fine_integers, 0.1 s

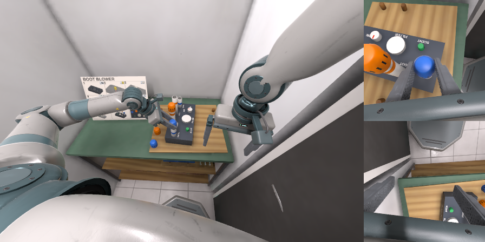R 354 -74 327, 0 0 -100, 0 100 0, 128. L 507 173 180, 28 -50 -82, -87 -50 0, 42. Camera 128 22 707, 61 16 -78, 26 -97 0
35373,-7421,32741,6,-31385,12,12800,50700,17288,17979,23729,-13687,7438,4236

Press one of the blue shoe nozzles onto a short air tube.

35348,-7402,32744,3,-31378,17,12800,50644,17259,17402,23750,-13692,7446,3256
